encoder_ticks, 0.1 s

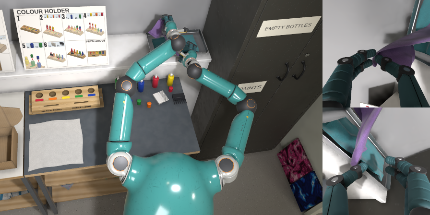R joints 128 54 -65 93 40 -72 100, 747 -57 233, 92 11 -37, 37 -52 77, 35, tips 0 -26 145, 12 25 147, -12 26 146. L joints 153 37 -84 54 -128 74 -116, 790 64 369, 92 20 -34, -33 -6 -94, 0, tips 0 6 144, 12 -8 146, -12 -14 146. Torso joints 272. Base. Camera -498 188 1526, 55 -8 -83, 2 -99 11
3506,2658,1304,3103,2503,1232,3191,35,0,-26,145,12,25,147,-12,26,146,3788,2469,1088,2668,593,2891,730,0,0,6,144,12,-8,146,-12,-14,146,272,0,0,2048

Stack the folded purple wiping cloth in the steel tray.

3496,2639,1316,3111,2466,1198,3284,35,0,-26,145,12,26,147,-12,25,146,3788,2471,1088,2670,590,2889,734,0,0,5,144,12,-6,145,-12,-14,146,273,0,0,2048
